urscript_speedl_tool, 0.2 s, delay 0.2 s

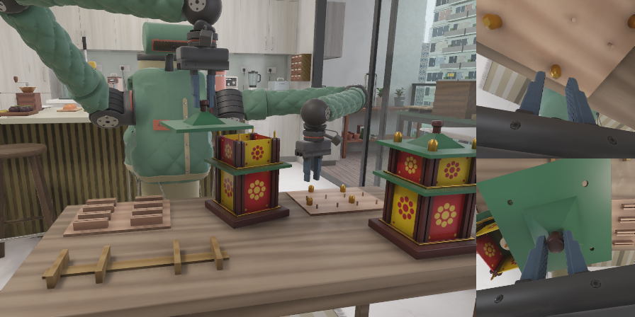R -80 45 794, 0 100 0, -91 0 -40, 22. L 240 297 1056, 0 100 0, -87 0 -49, 29. Camera 1115, 0 22 98, 100 -1 0

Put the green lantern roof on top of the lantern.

speedl(in_tool([-0.069, -0.212, -0.034, 0.02, 0.04, -0.14]), a=5) # right
rq_move(255) # right
speedl(in_tool([0.000, 0.000, 0.000, 0.00, 0.00, 0.00]), a=5) # left
rq_move(188) # left
